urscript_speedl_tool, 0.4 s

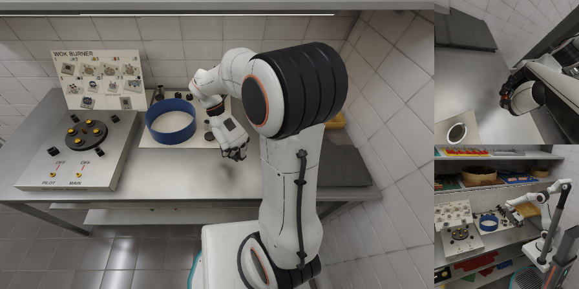R 65 626 438, -1 100 1, 68 1 -74, 6, tips 21 53 176, 35 79 178, 9 81 177, -14 59 80, -31 59 73. Base. Camera 711, 0 80 61, 100 0 0

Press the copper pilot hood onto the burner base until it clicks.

speedl(in_tool([0.001, -0.002, -0.115, -0.01, 0.00, -0.49]), a=5)
rq_move(255)
set_thumb([0.000, 0.000, 0.000])
set_index([0.000, 0.000, 0.000])
set_middle([0.000, 0.000, 0.000])
set_ring([0.000, 0.000, 0.000])
set_little([0.000, 0.000, 0.000])
set_base([0.000, 0.000, 0.000])
